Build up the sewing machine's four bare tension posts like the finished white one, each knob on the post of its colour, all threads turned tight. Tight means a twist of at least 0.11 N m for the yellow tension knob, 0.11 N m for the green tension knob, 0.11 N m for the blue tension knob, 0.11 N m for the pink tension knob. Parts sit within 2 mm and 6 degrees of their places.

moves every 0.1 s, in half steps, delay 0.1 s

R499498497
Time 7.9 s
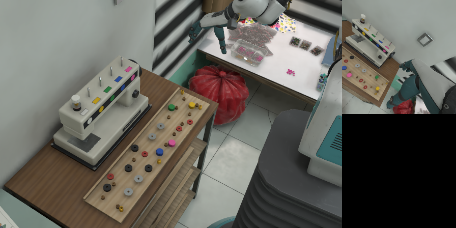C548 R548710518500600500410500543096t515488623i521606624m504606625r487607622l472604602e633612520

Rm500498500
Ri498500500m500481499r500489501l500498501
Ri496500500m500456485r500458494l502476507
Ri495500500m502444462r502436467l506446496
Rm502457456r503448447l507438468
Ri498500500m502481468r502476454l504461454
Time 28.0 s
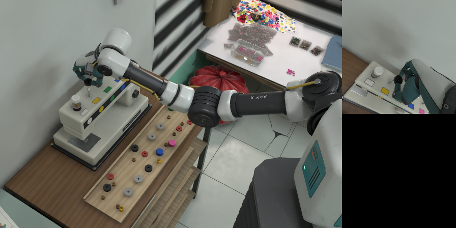C548 R452731486501600499414501551011t517529607i518564608m506545562r490543556l478542551e543709447

hold
R502502496
hold
hold
hold
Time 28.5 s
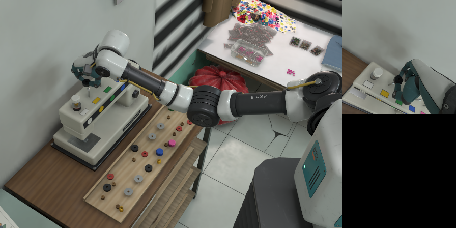C548 R451732487500600500414500551011t517529607i518564608m506545562r490543556l478542551e543710447

R504500497
R505506498
R506510497
R506510497
R505506496
R504502497
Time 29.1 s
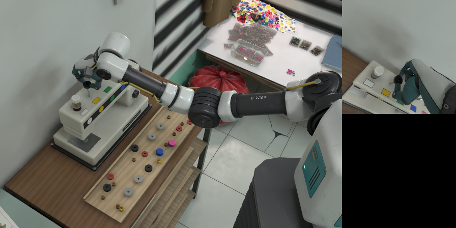C548 R452734486500600500414500551011t517529607i518564608m506545562r490543556l478542551e544711447

hold
hold
R504498497
R505500496
R506504497
R504504497
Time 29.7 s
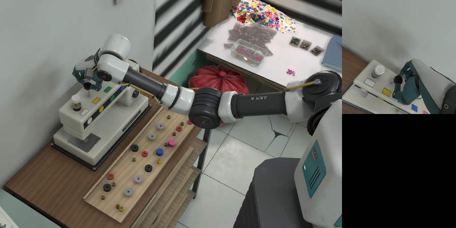C548 R452735486500600500414500551011t517529607i518564608m506545562r490543556l478542551e544712447

R503502499
R501500498
hold
R504500497
R504500497
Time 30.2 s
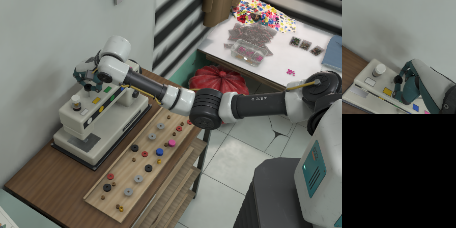C548 R452737486500600500414500551011t517529607i518564608m506545562r490543556l478542551e545712447

R504502497
R501504498
R502506496
R502508496
R504508497
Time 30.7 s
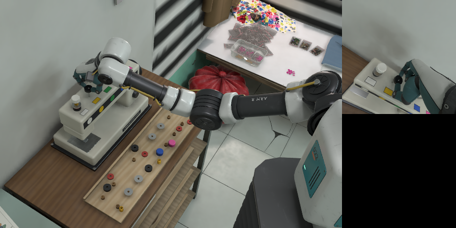C548 R452738486500600500414500551011t517529607i518564608m506545562r490543556l478542551e545713447

R503510499
R503510499
R501510498
R502508496
R502508496
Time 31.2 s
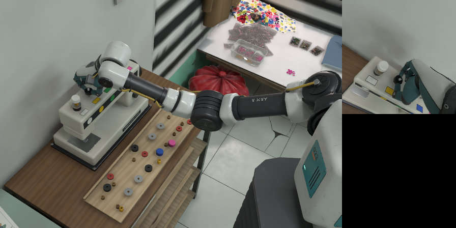C548 R452742486500600500414500551011t517529607i518564608m506545562r490543556l478542551e546714447

R504508497
R504510497
R503510499
R501508498
R501508498
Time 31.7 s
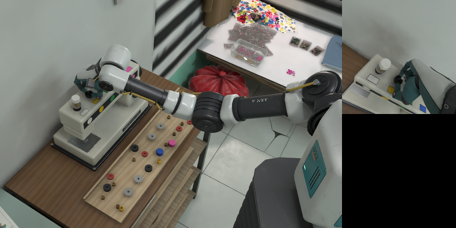C548 R452745486500600500414500551011t517529607i518564608m506545562r490543556l478542551e546715446

R502506496
R504506497
hold
hold
hold
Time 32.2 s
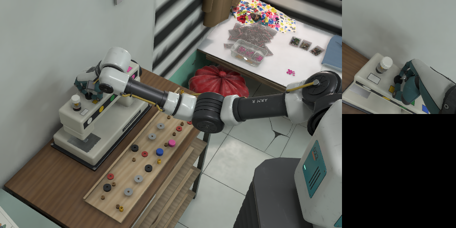C548 R452747486500600500414500551011t517529606i518564608m506545562r490543556l478542551e547715446

Rt500502499i501497499
Rt500500501i500499500
Rt500498500i500502500
Rt499495500i499504500
Rt499493501i499507500m500499503r500499502l500499501
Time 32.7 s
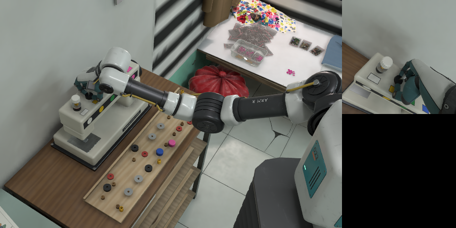C548 R452747486500600500414500551013t517527607i518565608m506545562r490543556l478542551e547715446

Rt500494500i499507500m500499507r500497503l501497503
Rt500498500i499507500m500498507r500498506l500498504
Rm500499507r500499504l501498506
R501488498m500500505r500500503
R501474498t500502499i500499500m500501504r500500505l501500504
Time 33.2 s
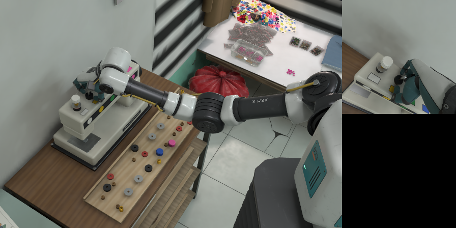C548 R452747486500600500414500551021t517522607i517573607m506543571r490540561l478539556e547716446

R505452496t501504499i501495499m500501500r500500502l501500501
R511432492501502503500t500505499i501494499m500500497r500501498l501501498
R528430476502510501500t500501500i500498500m500500501r500500502l500500501
R555448450500522500500t499500500i500500501m500500502r500500502
R572480423500532500500t500497501m500500503r500500504
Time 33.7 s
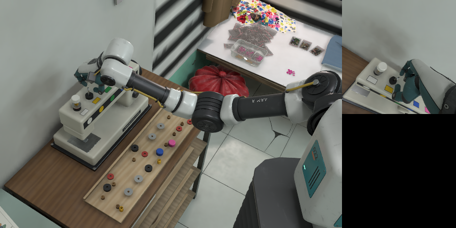C548 R455735484499600500416499554016t517526606i517569607m506543572r490540564l479539558e547715447

R574508406500536500500t500499501
R561528396498538499500
R545544393499538497500
R529554393499538497500
R519564395501538498500
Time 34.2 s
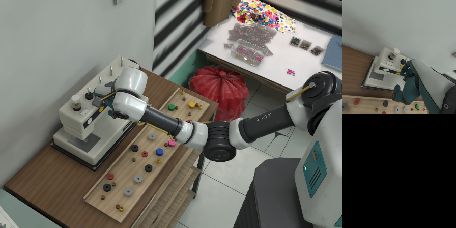C548 R469740462499600500436499577017t517524607i517570608m506543574r490540566l479539559e554729431

R512570400500538500500
R505578408500538500500
R502586418498538499500
R500594426500536500500
R498600438500536500500
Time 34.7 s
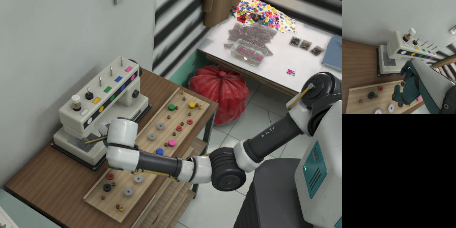C548 R471759440500600500463500593017t517524607i517570608m506543574r490540566l479539559e558732409

R497608449500538500500
R499606463500536500500
R500596475499528502500
R501578485499518502500
R502558492499510502500
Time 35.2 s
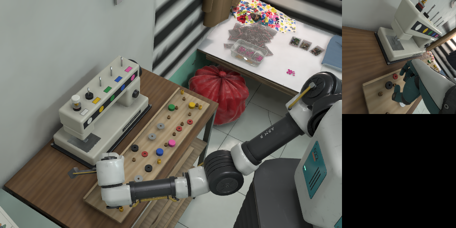C548 R470784430500600500489500599017t517524607i517570608m506543574r490540566l479539559e554728404

R502540496
R501524498
R501512498
hold
hold
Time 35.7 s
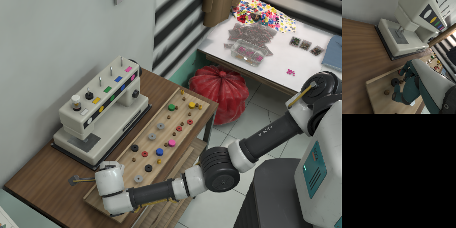C548 R470792430499600500492500600017t517524607i517570608m506543574r490540566l479539559e551725404

hold
R504504497
R505512496
R504516497
R501514498500500500500
R501510498
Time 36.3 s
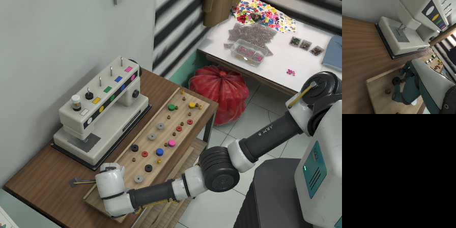C548 R471794429499600500492500600017t517524607i517570608m506543574r490540566l479539559e551725404

R501506498t501505499i500495500
hold
R501500498
Rt500502500i500495500
Rt500499499i500498499r500500499
